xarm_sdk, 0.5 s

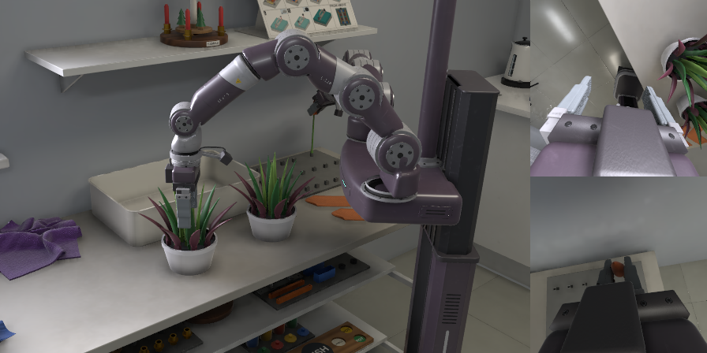R 184 -875 202, 46 -54 -71, -77 -64 0, 21. L 523 236 284, 0 0 -100, 0 -100 0, 94. Base. Camera 322 1527 922, 2 -92 -39, -100 -3 2
right.set_servo_cartesian([184.4, -875.5, 201.9, -179.7, -45.0, -50.2])
right.set_gripper_position(193)
left.set_servo_cartesian([523.4, 236.1, 283.6, -179.9, 0.1, 0.0])
left.set_gripper_position(850)
base.move(0.0, 0.0, 0.0)

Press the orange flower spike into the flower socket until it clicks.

right.set_servo_cartesian([183.9, -875.0, 215.2, -179.6, -44.9, -50.3])
right.set_gripper_position(2)
left.set_servo_cartesian([523.3, 236.5, 283.6, -180.0, 0.2, 0.0])
base.move(0.0, 0.1, 0.0)
